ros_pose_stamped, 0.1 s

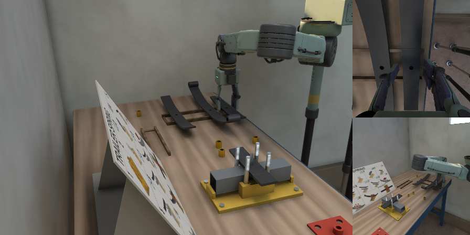R 497 -159 33, 0 0 -100, -100 0 0, 58. Base. Camera 1019 1007 515, -24 -89 -39, -96 27 -3
pose: {position: {x: 0.4969, y: -0.1585, z: 0.0333}, orientation: {x: 0.709, y: -0.705, z: 0.001, w: 0.003}}
gripper: {position: 0.0582}
base: {forward: 0.0000, left: 0.0000, turn_left: 0.000}

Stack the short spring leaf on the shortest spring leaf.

pose: {position: {x: 0.4966, y: -0.1586, z: 0.0326}, orientation: {x: 0.709, y: -0.705, z: 0.001, w: 0.003}}
gripper: {position: 0.0302}
base: {forward: 0.0002, left: 0.0000, turn_left: 0.000}
